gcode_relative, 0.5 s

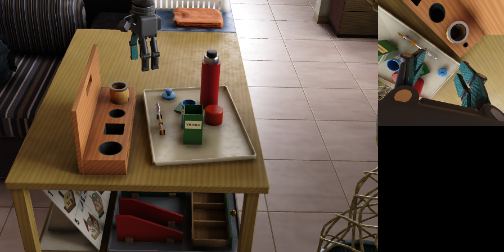R 866 -90 184, 1 0 -100, 62 -78 0, 72. Camera 502 1185 838, 14 -82 -56, -98 -19 3

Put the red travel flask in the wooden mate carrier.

G91 G1 X-107.8 Y-41.4 Z34.0 A0.0 B0.0 C-20.7 S82.9
